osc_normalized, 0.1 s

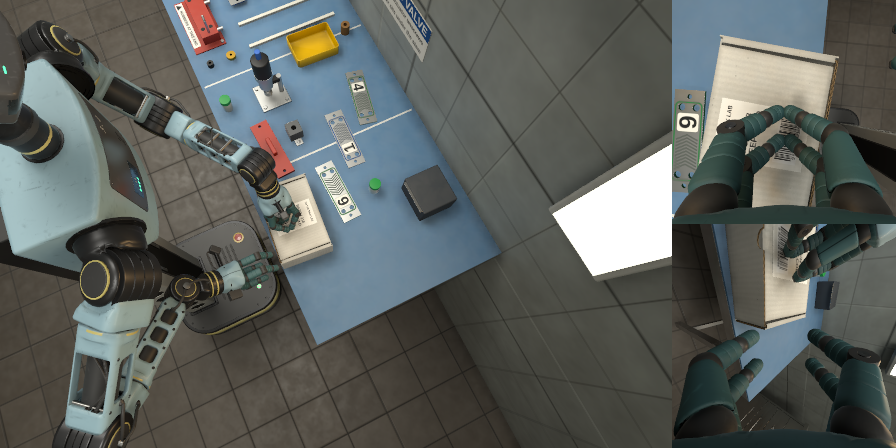R 258 -232 140, 82 1 -57, 57 1 82, 49, tips 18 -33 131, 19 32 131, -19 33 131, -19 -32 131. L 352 -134 102, 4 -42 -91, -100 -9 -1, 0, tips 19 6 131, 19 -7 131, -19 -6 131, -19 7 131. Base. Camera 342 -474 1180, 12 25 -96, 90 -43 0

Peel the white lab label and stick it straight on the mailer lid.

[0.000, 0.000, 0.000, 0.000, 0.000, 0.000, 0.11, 0.000, 0.000, 0.000, 0.000, 0.000, 0.000, 0.000, 0.000, 0.000, 0.000, 0.000, 0.000, -0.039, 0.006, 0.008, 0.000, 0.000, 0.000, 1.00, 0.000, 0.000, 0.000, 0.000, 0.000, 0.000, 0.000, 0.000, 0.000, 0.000, 0.000, 0.000, 0.000, 0.000, 0.000]
